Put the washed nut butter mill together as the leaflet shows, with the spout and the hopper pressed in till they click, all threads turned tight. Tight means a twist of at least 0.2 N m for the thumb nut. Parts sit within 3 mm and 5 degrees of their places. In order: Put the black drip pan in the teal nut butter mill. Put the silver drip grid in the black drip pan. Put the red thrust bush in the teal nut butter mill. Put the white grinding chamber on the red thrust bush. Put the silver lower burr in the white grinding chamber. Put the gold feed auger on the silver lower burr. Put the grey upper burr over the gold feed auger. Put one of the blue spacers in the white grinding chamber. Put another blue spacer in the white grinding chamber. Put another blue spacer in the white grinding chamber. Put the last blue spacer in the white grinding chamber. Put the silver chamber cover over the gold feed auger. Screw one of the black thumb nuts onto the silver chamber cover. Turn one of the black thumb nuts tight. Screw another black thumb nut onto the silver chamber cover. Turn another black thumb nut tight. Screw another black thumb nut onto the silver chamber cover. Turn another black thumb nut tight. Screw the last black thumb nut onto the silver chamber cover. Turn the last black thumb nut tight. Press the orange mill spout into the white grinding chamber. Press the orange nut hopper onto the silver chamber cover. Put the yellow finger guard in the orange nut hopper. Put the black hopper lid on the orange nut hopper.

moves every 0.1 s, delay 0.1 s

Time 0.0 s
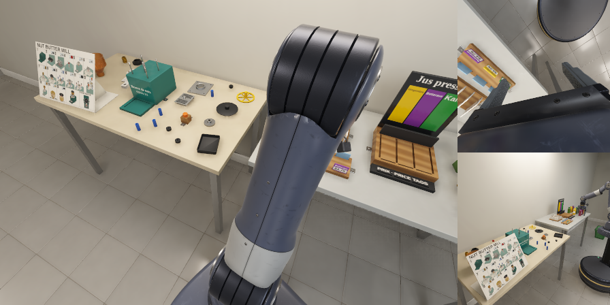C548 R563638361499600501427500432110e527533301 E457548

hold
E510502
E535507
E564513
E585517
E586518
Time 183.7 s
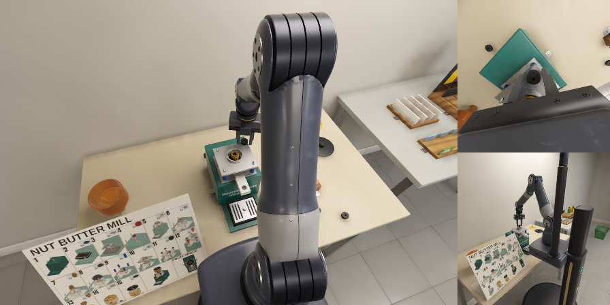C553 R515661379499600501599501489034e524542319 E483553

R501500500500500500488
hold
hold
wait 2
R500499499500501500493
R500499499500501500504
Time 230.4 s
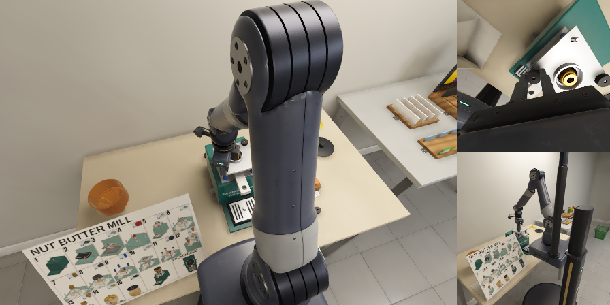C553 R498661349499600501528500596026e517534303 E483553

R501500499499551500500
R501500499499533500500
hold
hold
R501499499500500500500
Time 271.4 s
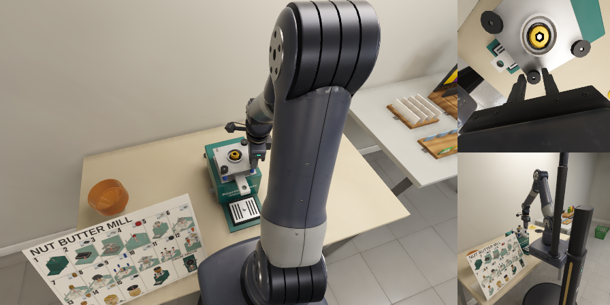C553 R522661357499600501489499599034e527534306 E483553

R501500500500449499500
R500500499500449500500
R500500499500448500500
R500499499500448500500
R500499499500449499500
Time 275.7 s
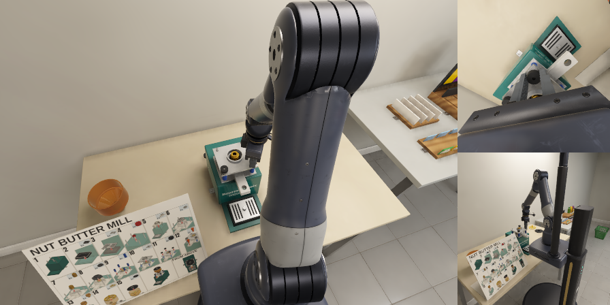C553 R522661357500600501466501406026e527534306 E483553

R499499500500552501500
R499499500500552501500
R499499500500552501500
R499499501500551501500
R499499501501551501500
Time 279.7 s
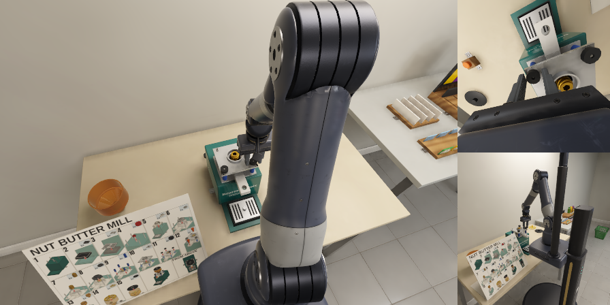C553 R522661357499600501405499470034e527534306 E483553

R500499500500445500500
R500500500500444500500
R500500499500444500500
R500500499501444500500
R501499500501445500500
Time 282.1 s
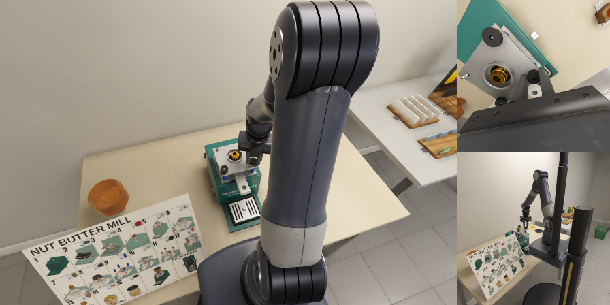C553 R522661357499600501598501482025e527534306 E483553

R500500499500552500500
R499500499500552500500
R499500500500552500500
R499500500500551501500
R499500500500551501500
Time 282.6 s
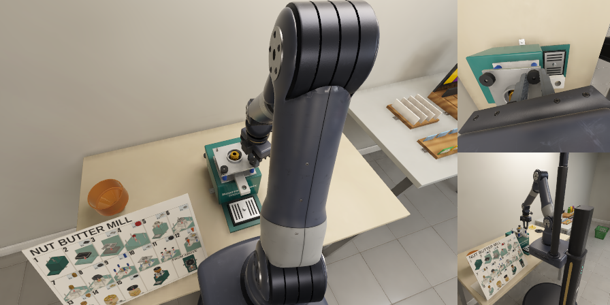C553 R522661357499600501541501409025e527534306 E483553

R499500500500551501500
R499500500500553501500
R499500500500552501500
R499500500500551501500
R499500500500551501500
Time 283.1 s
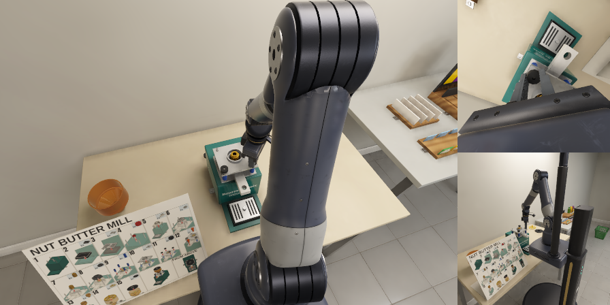C553 R522661357500600501448500415025e527534306 E483553

R499500500500552501500
R499500501501551501500
R499500501501552501500
R499500501501553501500
R500500501500552501500
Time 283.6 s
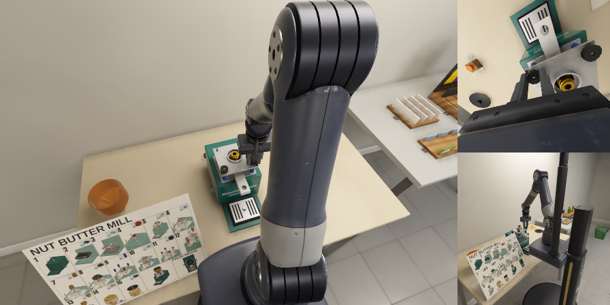C553 R522661357500600501400500495025e527534307 E483553

R500500501500552501500
R500500501501553501500
R500500501501552501500
R500500501501552501500
R500500500501551501500
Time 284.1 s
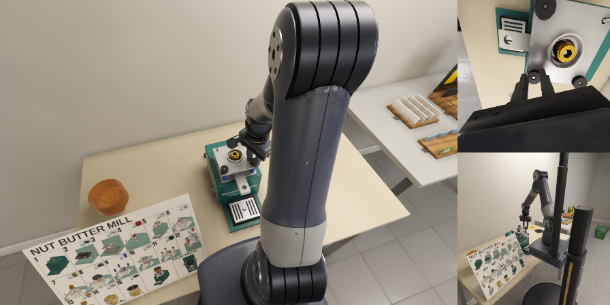C553 R522661357500600501440499580025e527534307 E483553

R500500500501552501500
R500500500501552501500
R500500500501551501500
R500500500501552501500
R500500500501551501500
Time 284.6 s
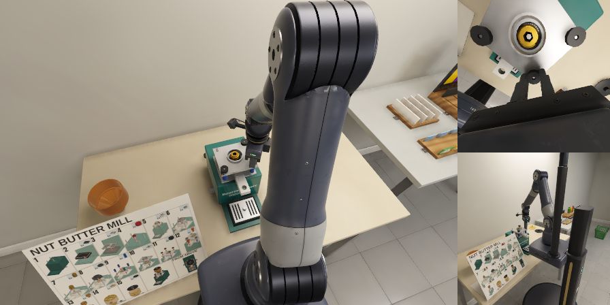C553 R522661357500600501533500594025e527534307 E483553

R500500500500552501500
R500500500500552501500
R500500500500548500500
R500500500500530500500
hold
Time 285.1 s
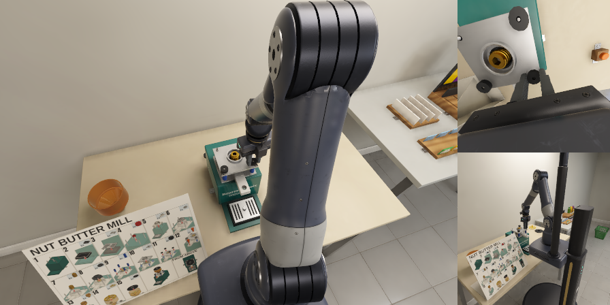C553 R522661357499600501595500532025e527534307 E483553

hold
hold
R500500499500478500510
R500500499500457500509
R500500500500449500500
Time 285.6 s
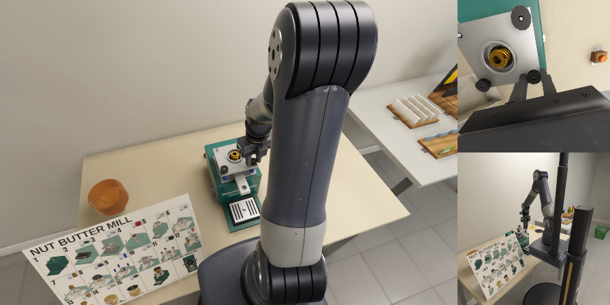C553 R522661357500600501588500548033e527534307 E483553

R500500500500448500500
R501500499500447500500
R501499499500448500500
R500499500500448500500
R500500500500448500500
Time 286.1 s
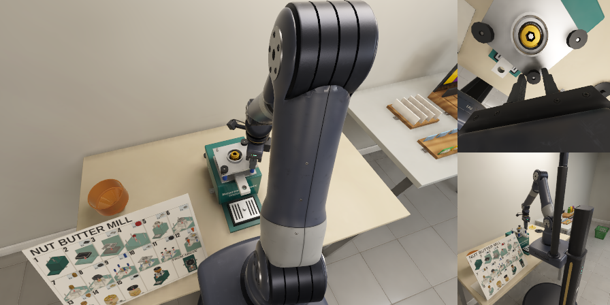C553 R522661357499600501509499600034e527534307 E483553

R500500499500448500500
R501499499500449500500
R501499500500449500500
R500500500500448500500
R500500499500448500500
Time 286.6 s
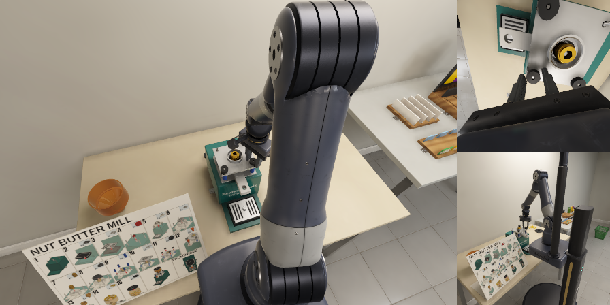C553 R522661357499600501422499563034e527534307 E483553

R501500499501449500500
R501500500501449500500
R500499500500448499500
R500499500500448499500
R500500499500447500500
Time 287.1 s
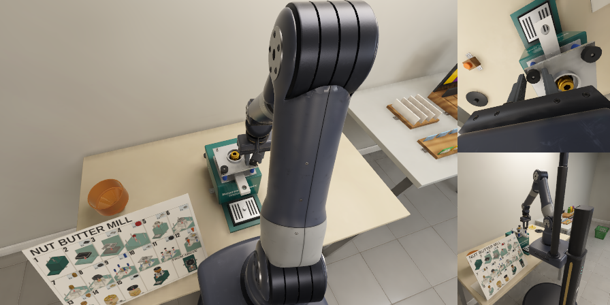C553 R522661357499600501404500471034e527534307 E483553

R501500499500449500500
R501500499500449499500
R500499500500449499500
R500499500500448500500
R501500500500449500500
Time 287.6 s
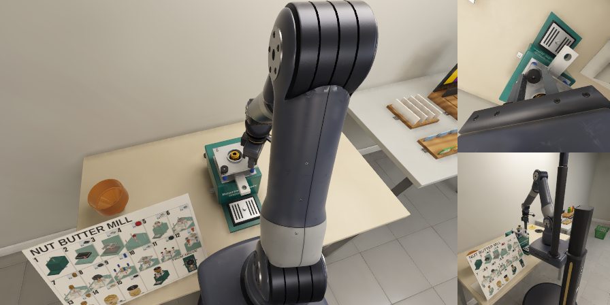C553 R522661357499600501470500405034e527534307 E483553

R501500499501448500500
R500500499501448500500
R500499499500449500500
R500500500500448499500
R501500500500448499500
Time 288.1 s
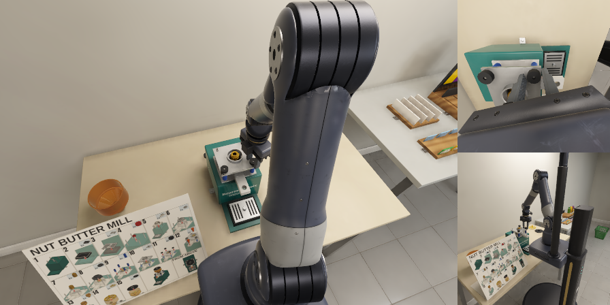C553 R522661357499600501562501421034e527534307 E483553

R500500499500448500500
R500499500500452500500
R501499500500470500500
R501500500500489500500
R500500499
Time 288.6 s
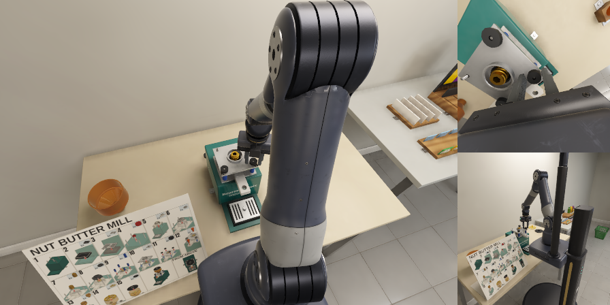C553 R522661357499600501599501485034e527535307 E483553

R500499499501500500485
hold
hold
hold
R500500500
hold
R500500500500500500490
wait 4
R500500500500522501500
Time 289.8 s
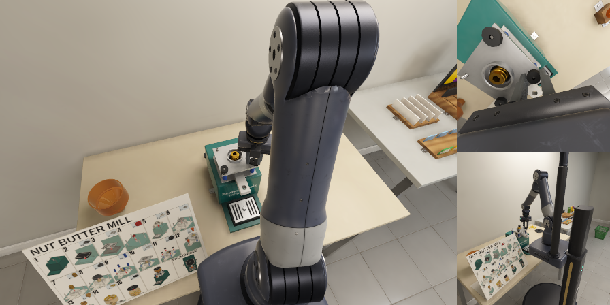C553 R522661357499600501599501486026e527534306 E483553

R500500500500544501500
R500500500500552501500
R500500500500552501500
R499500500500552501500
R499500500500551501500
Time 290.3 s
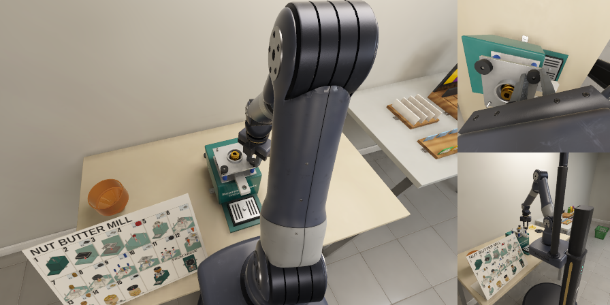C553 R522661357500600501565501424026e527534307 E483553

R499500500500552502500
R499500500500551502500
R500500500501551501500
R500500500501551501500
R500500500501553501500
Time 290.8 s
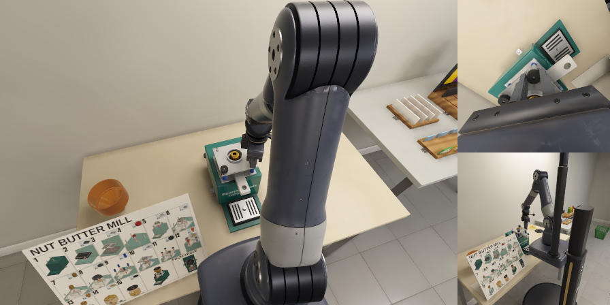C553 R522661357500600500476500403026e527534307 E483553

R499500500501553501500
R499500500501552501500
R500500500501551501500
R500500500500552501500
R500500500500552501500
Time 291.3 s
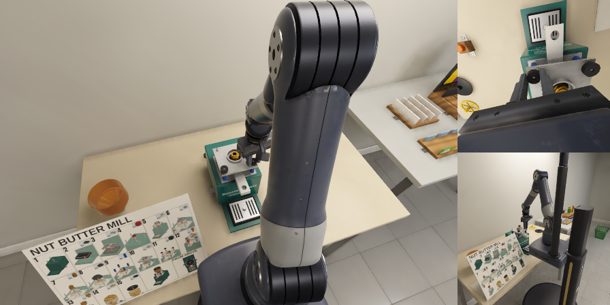C553 R522661357499600501406500466026e527534307 E483553

R500500500500552501500
R500500500500551501500
R500500500500552501500
R500500500500552501500
R500500500501551501500
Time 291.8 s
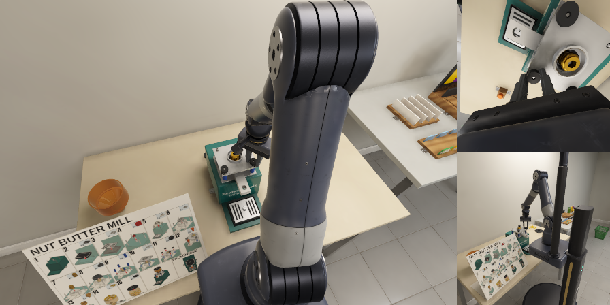C553 R522661357500600500420499559026e527534307 E483553

R500500500501550501500
R500500500501541501500
R500500500501532501500
R500500500501527501500
R500500500501526501500
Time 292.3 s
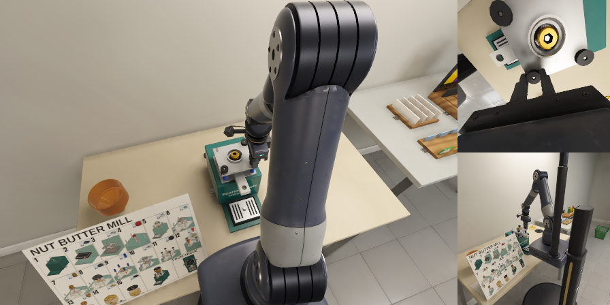C553 R522661357500600500487500599026e527535307 E483553

R500500500501526501500
R500500500501525500500
R500500500501520500500
R500500500500513500500
R501500500500510500500
